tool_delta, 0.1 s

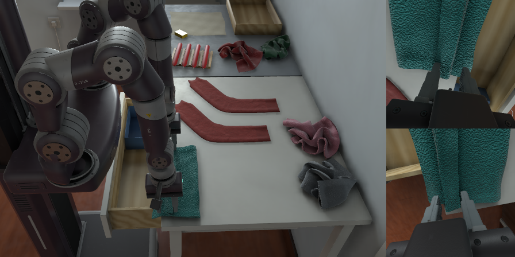R -55 848 598, 5 100 0, 100 -5 5, 36. L -67 847 840, 4 100 0, -100 4 -6, 36. Base. Camera 1015, 1 67 74, 100 -2 0

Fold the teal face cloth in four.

R500500500501500500495 L500499500500500500495 B500500500
